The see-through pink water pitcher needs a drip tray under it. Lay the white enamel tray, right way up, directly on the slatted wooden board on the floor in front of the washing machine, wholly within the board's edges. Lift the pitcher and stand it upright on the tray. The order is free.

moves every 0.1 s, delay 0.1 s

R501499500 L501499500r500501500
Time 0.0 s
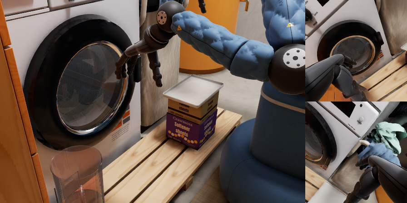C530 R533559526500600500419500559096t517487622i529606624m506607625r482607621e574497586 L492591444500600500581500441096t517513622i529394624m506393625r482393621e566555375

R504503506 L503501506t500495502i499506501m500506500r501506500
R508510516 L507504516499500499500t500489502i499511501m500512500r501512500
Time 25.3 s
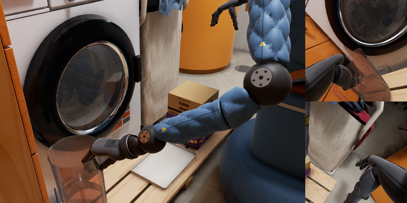C530 R585594597500600500419500559096t517487622i529606623m506607625r482607621e675523613 L461648412467594510590534474000t517459623i525442623m506445624r486438621e559567385

L511496509501503504500
L518496514500504503500
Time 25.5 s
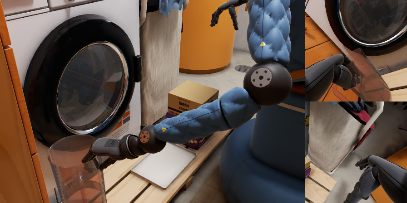C530 R585594597500600500419500559096t517487622i529606623m506607625r482607621e675523613 L462648413467594511590535473000t517458622i525442623m506445624r486438621e559567385

L523495519500505502500
L528496522501507502500
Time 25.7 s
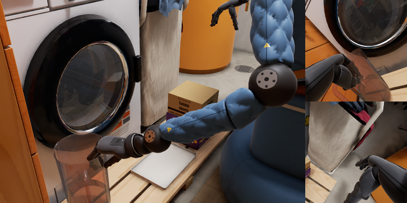C530 R585594597500600500419500559096t517487622i529606623m506607625r482607621e675523613 L466648416466593511589536470000t517459622i525442623m506445624r486438621e563567385

L531496525502508503500
L533496527501508503500
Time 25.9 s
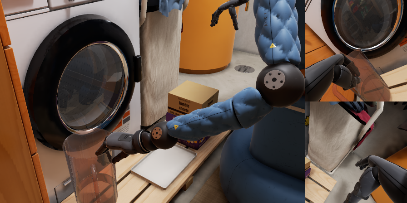C530 R585594597500600500419500559096t517487622i529606623m506607625r482607621e675523613 L472648421467593513587536466000t517458622i525442623m506445624r486438621e567567385

L533496527501508502500
L532496527501508502500
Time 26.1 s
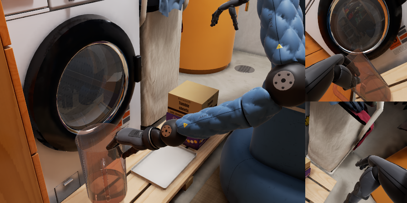C530 R585594597500600500419500559096t517487622i529606623m506607625r482607621e675523613 L479648427467593516585536461000t517459622i525442623m506445624r486438621e572567385

L532496527501508503500
L533496527502508503500
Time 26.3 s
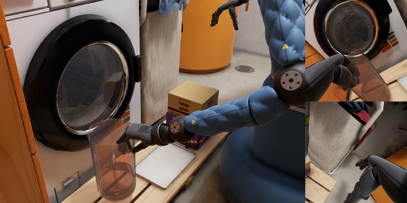C530 R585594597500600500419500559096t517487622i529606623m506607625r482607621e675523613 L486648434468593517582537456000t517459623i525442623m506445624r486438621e576567386

L533496527502508502500
L533497527502508502500
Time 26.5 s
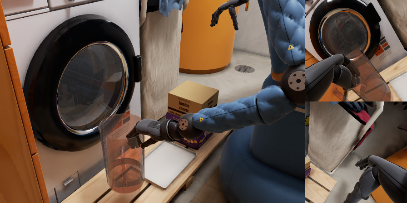C530 R585594597500600500419500559096t517487622i529606623m506607625r482607621e675523613 L493648440468593520579538451000t517459623i525442623m506445624r486438621e580567387

L533497528502508502500
L533496528501508502500
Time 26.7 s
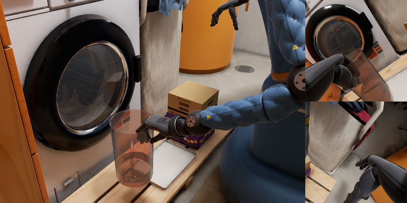C530 R585594597500600500419500559096t517487622i529606623m506607625r482607621e675523613 L500648446469593522576538447000t517459623i525442623m506445624r486438621e584567388

L533496527501508502500
L532497526502508502500
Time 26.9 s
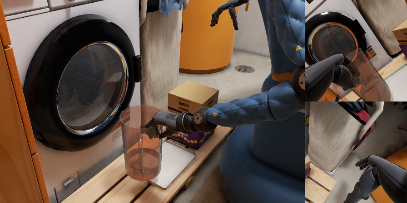C530 R585594597500600500419500559096t517487622i529606623m506607625r482607621e675523613 L508648453471593524572538442000t517459622i525442623m506445624r486438621e587567389

L532497526502508502500
L529498524502508502500
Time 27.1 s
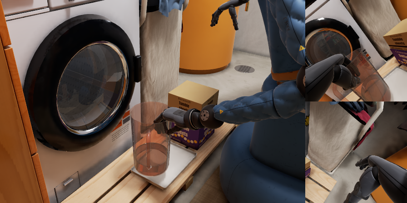C530 R585594597500600500419500559096t517487622i529606623m506607625r482607621e675523613 L515648459472592526568538438000t517459623i525442623m506445624r486438621e590567390

L525501520502507502500
L517507513502504502500
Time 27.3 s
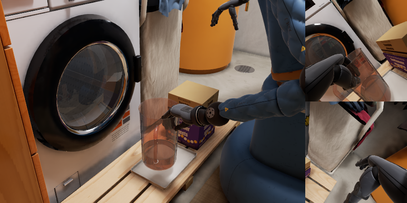C530 R585594597500600500419500559096t517487622i529606623m506607625r482607621e675523613 L522649464473592528564539434000t517459623i525442623m506445624r486438621e592567391

L509512507502502502500
L504510503i499509497m500509495r500505498
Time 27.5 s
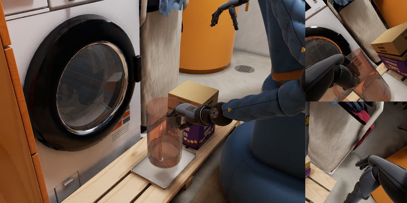C530 R585594597500600500419500559096t517487622i529606623m506607625r482607621e675523613 L526651468474592529562539432000t517459623i525442623m506445624r486438621e593568393

L501506500
L500501499
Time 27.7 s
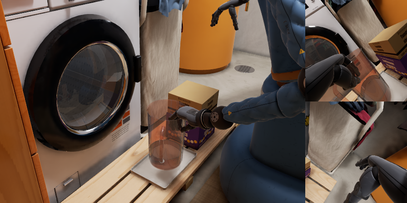C530 R585594597500600500419500559096t517487622i529606623m506607625r482607621e675523613 L527654469474592530561540431000t517459623i525442623m506445624r486438621e593570395

Le501502504
L500496500
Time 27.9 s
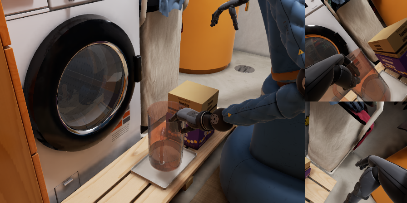C530 R585594597500600500419500559096t517487622i529606623m506607625r482607621e675523613 L527655469474592530561539431000t517459623i525442623m506445624r486438620e593570396

L500496500502500502500
hold
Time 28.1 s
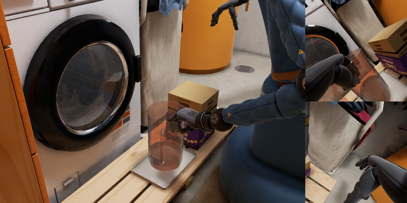C530 R585594597500600500419500559096t517487622i529606623m506607625r482607621e675523613 L526655469474592530561540432000t517459623i525442623m506445624r486439620e593570396

hold
hold
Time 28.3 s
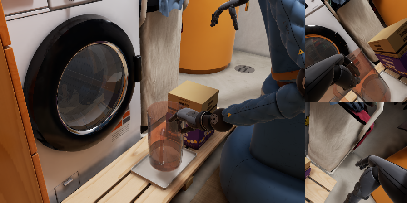C530 R585594597500600500419500559096t517487622i529606623m506607625r482607621e675523613 L526655469474592530561540432000t517459623i525442623m506446624r486439620e593570396

hold
L501498500
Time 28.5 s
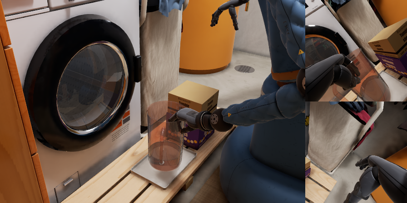C530 R585594597500600500419500559096t517487622i529606623m506607625r482607621e675523613 L526655469474592530561540432000t517459623i525442623m506445624r486439620e593570396

L501499500502500502500
L501500501
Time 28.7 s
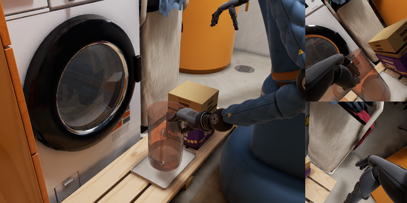C530 R585594597500600500419500559096t517487622i529606623m506607625r482607621e675523613 L526656469474592530561540432000t517459623i525442623m506446624r486439620e593570396

L501501501
L501501500
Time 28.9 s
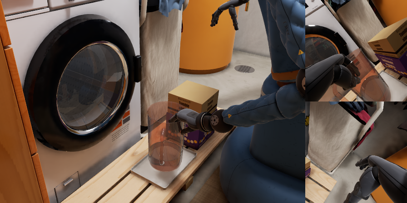C530 R585594597500600500419500559096t517487622i529606623m506607625r482607621e675523613 L527656469474591531561540432000t517459623i525442623m506446624r486439620e593571397

L501500500
L500500500
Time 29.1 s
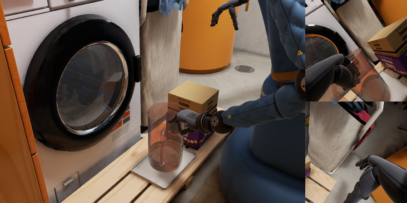C530 R585594597500600500419500559096t517487622i529606623m506607625r482607621e675523613 L527657469474592531561540432000t517459623i525442623m506446624r486439620e593571398

L500500500
L500500499
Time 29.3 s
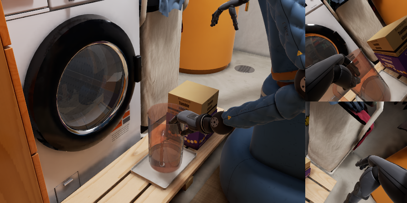C530 R585594597500600500419500559096t517487622i529606623m506607625r482607621e675523613 L527658469474592531561540432000t517459623i525442623m506446624r486439620e593572398

L500500499
L500500500
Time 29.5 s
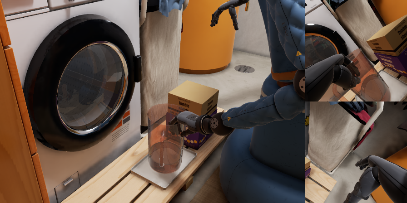C530 R585594597500600500419500559096t517487622i529606623m506607625r482607621e675523613 L527659469474591531561540432000t517459623i525442623m506446624r486439620e592572399

L501501500
L500497499t505475488r500505498
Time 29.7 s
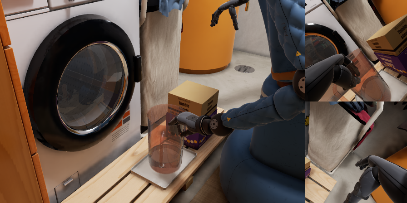C530 R585594597500600500419500559096t517487622i529606623m506607625r482607621e675523613 L526660469474591531561541432000t517459623i525442623m506446624r486439620e592572399

L501496499
L500497500
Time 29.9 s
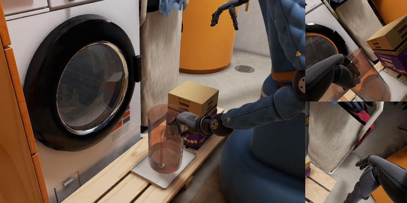C530 R585594597500600500419500559096t517487622i529606623m506607625r482607621e675523613 L527659469474592531561540432000t517459623i525442623m506446624r486439620e592572399

hold
hold
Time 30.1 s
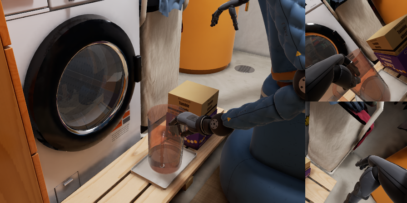C530 R585594597500600500419500559096t517487622i529606623m506607625r482607621e674523613 L527659469474592531561540432000t517459623i525442623m506446624r486439620e592572399

hold
Lt504475488i499508497
